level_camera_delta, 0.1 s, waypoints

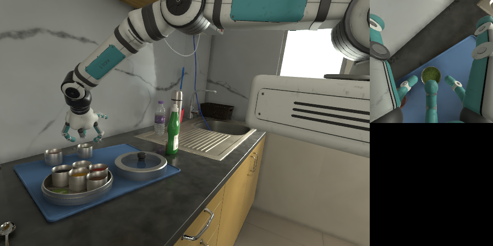R -366 265 801, -15 82 55, 74 46 -49, 104, tips 0 -118 127, 112 -36 130, 24 33 147, 12 -17 93, -39 -13 146. Base. Camera 1204, 2 22 98, 100 -9 0

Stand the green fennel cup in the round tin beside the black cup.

R500510499500500500501t500500501i500500500m500500500r500500501l500500500 B500500500
